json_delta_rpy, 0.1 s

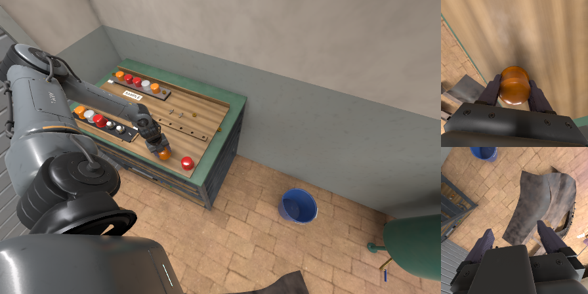R 363 -336 267, 0 0 -100, 0 -100 0, 94. L 177 562 39, 0 0 -100, 100 -5 0, 55. Base. Head 55 61. Camera 197 54 830, 27 40 -87, 82 -57 0

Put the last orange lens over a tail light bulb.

{"left": {"position": {"x": -0.2, "y": 1.1, "z": 7.2}, "grip": 0.53}}
